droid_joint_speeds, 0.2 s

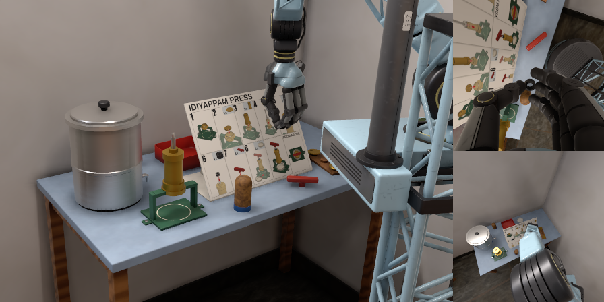R joints -73 35 -54 128 44 38 131, 504 230 243, 3 -3 -100, -81 -59 0, 17, tips 0 -17 175, 30 12 176, 0 23 179, -30 12 176. Torso joints 560. Camera -955 686 768, 90 -18 -38, -19 -98 3

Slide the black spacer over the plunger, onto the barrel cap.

[-0.49, -0.02, -0.14, -0.17, -0.18, 0.19, 0.52, 0.99, 0.000, 0.000, 0.000, 0.000, -0.006, 0.000, 0.000, -0.005, -0.001, 0.000, -0.007, 0.000, 0.000]
